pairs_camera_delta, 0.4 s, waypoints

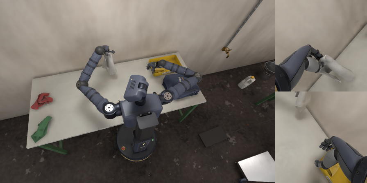R 133 -214 1478, -4 50 87, -66 -67 35, 49, tips 15 15 124, 21 79 125, 4 79 125, -13 79 121, -28 82 109. L -282 -352 1346, -3 34 94, -7 94 -34, 3, tips 14 -42 122, 21 -59 125, 4 -60 125, -13 -54 122, -27 -56 109. Base. Camera 2170, 5 -50 -87

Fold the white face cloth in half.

R: position x=+0 y=+0 z=+0 thumb thumb_x=+0 thumb_y=+0 thumb_z=+0 index index_x=+0 index_y=+0 index_z=+0 middle middle_x=+0 middle_y=-1 middle_z=+0 ring ring_x=+0 ring_y=+0 ring_z=+0 little little_x=+0 little_y=+0 little_z=+0 | L: position x=+55 y=-29 z=+25 rotation rx=+1.3 ry=-0.7 rz=-1.5 grip=-2 thumb thumb_x=+3 thumb_y=-11 thumb_z=-4 index index_x=-1 index_y=+9 index_z=-3 middle middle_x=-1 middle_y=+4 middle_z=-3 ring ring_x=+0 ring_y=+0 ring_z=+0 | base forward=+0 left=+0 turn_left=+0.0
